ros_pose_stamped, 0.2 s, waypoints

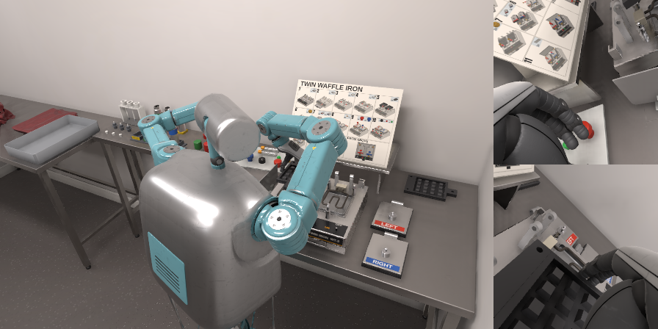R 437 12 180, 0 -1 -100, 29 -96 0, 96, tips 14 -19 120, 22 111 121, 5 111 123. L 489 339 170, 0 0 -100, -77 64 0, 29, tips 15 -25 125, 24 -68 125, 7 -69 125. Base. Camera -386 -655 909, 55 64 -54, 72 -69 -9
right_pose: {position: {x: 0.4375, y: 0.0117, z: 0.1799}, orientation: {x: 0.989, y: 0.149, z: -0.001, w: 0.003}}
right_gripper: {position: 0.0960}
right_thumb: {thumb_x: 0.0144, thumb_y: -0.0187, thumb_z: 0.1197}
right_index: {index_x: 0.0219, index_y: 0.1110, index_z: 0.1211}
right_middle: {middle_x: 0.0047, middle_y: 0.1111, middle_z: 0.1232}
left_pose: {position: {x: 0.4885, y: 0.3393, z: 0.1695}, orientation: {x: 0.425, y: -0.905, z: 0.000, w: 0.001}}
left_gripper: {position: 0.0286}
left_thumb: {thumb_x: 0.0148, thumb_y: -0.0249, thumb_z: 0.1247}
left_index: {index_x: 0.0241, index_y: -0.0685, index_z: 0.1249}
left_middle: {middle_x: 0.0065, middle_y: -0.0685, middle_z: 0.1251}
base: {forward: 0.0000, left: 0.0000, turn_left: 0.000}

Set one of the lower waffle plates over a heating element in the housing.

right_pose: {position: {x: 0.4350, y: 0.0293, z: 0.1709}, orientation: {x: 0.989, y: 0.146, z: 0.003, w: 0.002}}
right_thumb: {thumb_x: 0.0134, thumb_y: 0.0034, thumb_z: 0.1248}
right_index: {index_x: 0.0213, index_y: 0.0961, index_z: 0.1252}
right_middle: {middle_x: 0.0041, middle_y: 0.1001, middle_z: 0.1250}
left_pose: {position: {x: 0.4882, y: 0.3390, z: 0.1700}, orientation: {x: 0.425, y: -0.905, z: 0.000, w: 0.001}}
left_gripper: {position: 0.0289}
left_thumb: {thumb_x: 0.0149, thumb_y: -0.0250, thumb_z: 0.1247}
left_index: {index_x: 0.0240, index_y: -0.0678, index_z: 0.1248}
